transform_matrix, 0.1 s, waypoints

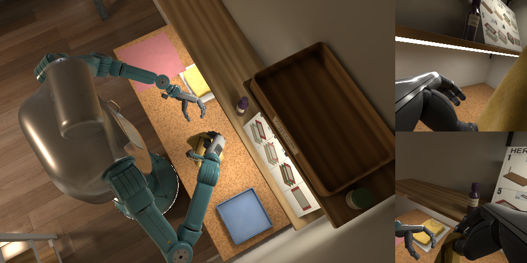R 354 -214 441, 0 62 -79, 100 7 6, 0, tips 16 45 122, 25 54 125, 4 55 124. L 406 -56 247, -28 -77 -58, -91 39 -9, 46, tips 15 -16 124, 21 -78 125, 4 -77 125. Base. Camera 108 -497 1698, 17 25 -95, 81 -59 -1
right matrix: -0.091 0.996 0.003 0.354 0.784 0.069 0.617 -0.214 0.614 0.058 -0.787 0.441; gripper: 0.000; thumb: 0.016 0.045 0.122; index: 0.025 0.054 0.125; middle: 0.004 0.055 0.124
left matrix: -0.293 -0.915 -0.277 0.406 -0.502 0.394 -0.769 -0.056 0.813 -0.086 -0.575 0.247; gripper: 0.046; thumb: 0.015 -0.016 0.124; index: 0.021 -0.078 0.125; middle: 0.004 -0.077 0.125
base: 0.000 0.000 0.000

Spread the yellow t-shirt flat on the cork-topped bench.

right matrix: -0.086 0.996 -0.003 0.354 0.782 0.069 0.619 -0.214 0.617 0.051 -0.785 0.441; gripper: 0.001; thumb: 0.018 0.065 0.112; index: 0.020 0.037 0.117; middle: 0.005 0.049 0.121
left matrix: -0.293 -0.915 -0.277 0.405 -0.502 0.394 -0.769 -0.057 0.813 -0.086 -0.575 0.246; thumb: 0.016 -0.016 0.124; middle: 0.004 -0.078 0.125
